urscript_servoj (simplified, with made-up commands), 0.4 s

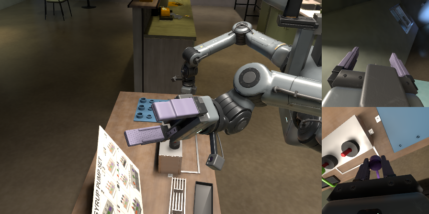R joints 104 50 -121 94 -69 7 -41, 503 -351 975, 0 -1 -100, -11 -99 1, 35. L joints 20 130 -5 130 -65 -62 116, 434 584 1490, 64 74 22, 55 -25 -80, 94. Torso joints 476. Base. Camera 323 923 1748, 21 -82 -53, -96 -27 3
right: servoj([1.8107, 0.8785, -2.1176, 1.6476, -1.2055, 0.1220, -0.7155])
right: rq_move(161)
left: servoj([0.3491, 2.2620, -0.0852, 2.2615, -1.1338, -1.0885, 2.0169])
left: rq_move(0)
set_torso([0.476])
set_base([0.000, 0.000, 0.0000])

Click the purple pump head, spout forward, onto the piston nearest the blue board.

right: servoj([1.8554, 0.7971, -2.0949, 1.6200, -1.2487, 0.1782, -0.8483])
right: rq_move(191)
left: servoj([0.3500, 2.2624, -0.0856, 2.2616, -1.1328, -1.0881, 2.0160])
set_base([0.000, 0.000, -0.0001])
